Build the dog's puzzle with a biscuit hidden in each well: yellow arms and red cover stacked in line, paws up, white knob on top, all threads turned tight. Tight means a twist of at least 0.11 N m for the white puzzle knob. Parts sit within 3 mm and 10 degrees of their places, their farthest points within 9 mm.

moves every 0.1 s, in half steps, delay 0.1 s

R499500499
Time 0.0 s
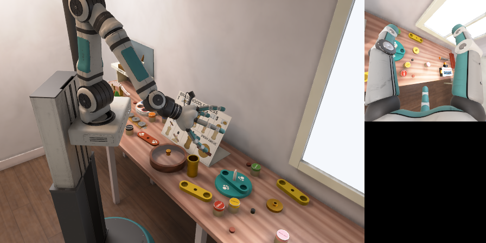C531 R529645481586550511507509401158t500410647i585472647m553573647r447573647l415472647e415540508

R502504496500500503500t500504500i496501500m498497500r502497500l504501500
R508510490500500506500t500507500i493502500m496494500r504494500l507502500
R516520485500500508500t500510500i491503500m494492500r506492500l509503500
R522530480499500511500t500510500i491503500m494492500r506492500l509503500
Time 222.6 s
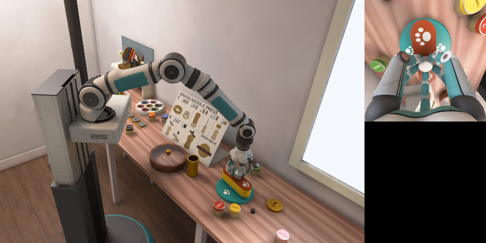C531 R570719501500600500407500536028t500478648i522493648m513519648r487518648l479493648e490594508

Rt500504498i497501498m498496497r502497497l503501498
hold
R499500499
R499500499500528497500t500503498
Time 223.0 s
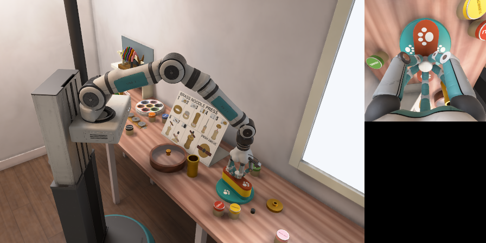C531 R571719501499600500406499535028t500478648i522493647m513519647r487518647l479493647e490594508

R497500500499570499500
R497500500500598500500
R499500499501606501500
R497500497500606500500
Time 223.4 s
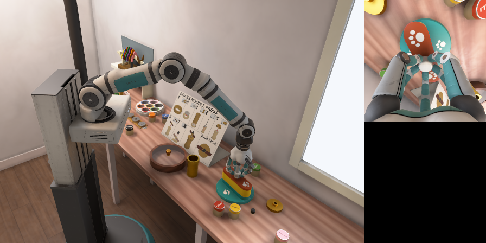C531 R571719501500600500429500570028t500478647i522493647m514518647r488518647l480494647e490594509

R497500500500606500500
R497500500500608500500
R497500500500608500500
R497500500500608500500
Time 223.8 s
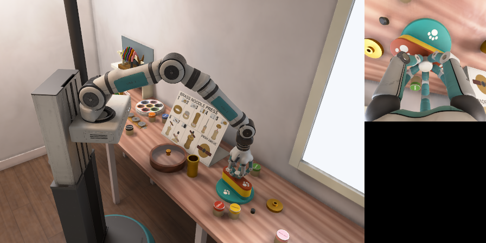C531 R571719501500600500499500600028t500478647i522493647m514518647r487518647l480493647e490594508

R497500500500606500500
R497500500500606500500m497498499l503500499
R497500500500608500500
R497500500501608499500
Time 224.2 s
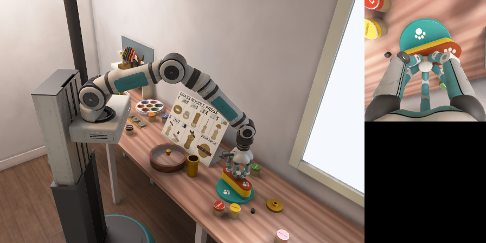C531 R570719501499600500570501571028t500478647i522493647m513518647r487518647l479493647e490594508

R499500499501608499500
R499500499500606500500
R500500500500606500500
R499500501500608500500
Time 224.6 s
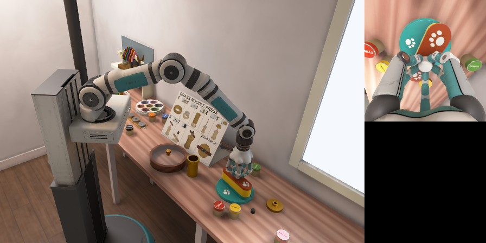C531 R570719501500600500600500491028t500478647i521493647m513518647r487518647l479493647e490594508

R497500500500608500500
R499500499500606500500
R499500499500606500500
R499500499500608500500
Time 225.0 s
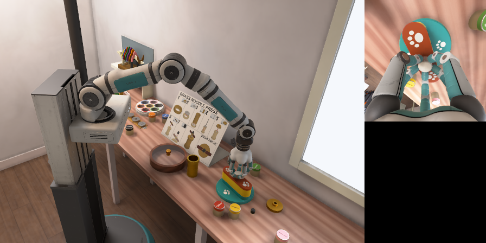C531 R570719501499600500571500430028t500478647i521493647m512519647r487518647l479493647e490594508

R499500499499608499500
R499500499499608499500m499496498r502498499l504502498
R499500499501608499500
R499500499501606499500
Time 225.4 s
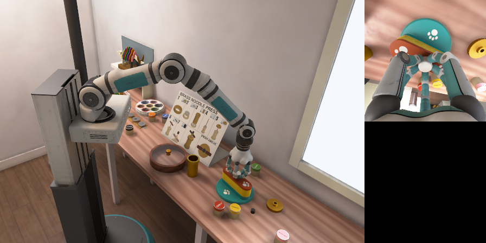C531 R570719501500600500500500400028t500478647i521493647m513518647r487518647l479493647e490594509

R499500499500606500500
R499500499500608500500
R499500499500608500500
R499498499500608500500
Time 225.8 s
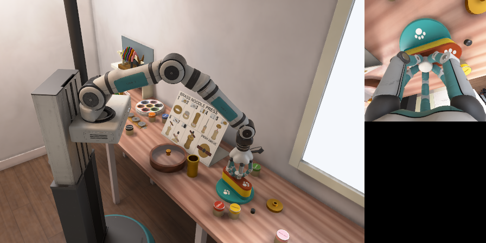C531 R570720501500600500429500429028t500478647i521493647m513518647r487518647l479494647e490594508

R499500499500594500500
R499500499499554499500
R499498499499518499500
R499498499500502500500t500503499i497502498l504500498
